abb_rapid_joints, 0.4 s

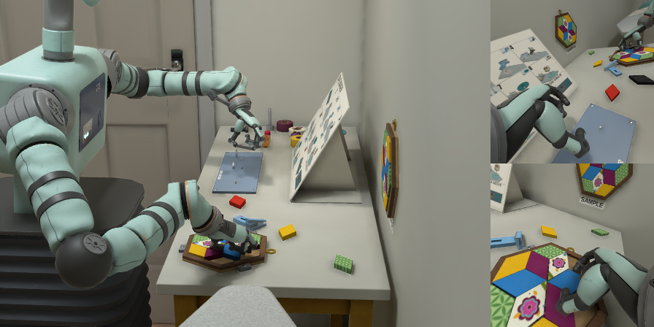R joints 35 52 -53 126 48 -69 107, 407 -86 14, -10 50 -86, 99 0 -11, 22, tips 14 15 91, 14 62 92, 6 37 56. L joints 1 71 5 107 125 -75 8, 395 360 94, -20 -37 -91, -87 49 0, 31, tips 13 -9 91, 13 -69 91, 5 -37 62. Torso joints 245. Base. Camera 562 -1456 705, -9 94 -34, 100 8 -2
T_ROB_R: MoveAbsJ [35.4,52.2,-53.2,125.5,47.6,-69.3,106.6], vmax, fine, tool0;
T_ROB_R: g_MoveTo 22.3;
T_ROB_R: Set_thumb [13.5,14.5,90.9];
T_ROB_R: Set_index [14.0,62.2,92.1];
T_ROB_R: Set_middle [5.6,36.7,56.0];
T_ROB_L: MoveAbsJ [0.7,70.6,5.1,106.6,124.7,-74.8,7.5], vmax, fine, tool0;
T_ROB_L: g_MoveTo 31.4;
T_ROB_L: Set_thumb [12.8,-9.0,91.0];
T_ROB_L: Set_index [12.8,-69.4,91.1];
T_ROB_L: Set_middle [5.1,-36.6,62.1];
Set_torso [244.9];
Set_base [0.0,0.0,0.0];

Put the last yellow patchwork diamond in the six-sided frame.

T_ROB_R: MoveAbsJ [35.8,52.6,-52.9,126.3,48.5,-70.1,107.1], vmax, fine, tool0;
T_ROB_R: g_MoveTo 28.4;
T_ROB_R: Set_thumb [11.6,10.4,90.9];
T_ROB_R: Set_index [13.0,66.9,92.1];
T_ROB_R: Set_middle [5.6,36.6,61.2];
T_ROB_L: g_MoveTo 31.0;
T_ROB_L: Set_thumb [13.0,-8.9,90.9];
T_ROB_L: Set_middle [5.2,-36.6,62.2];
Set_base [0.0,0.1,0.0];
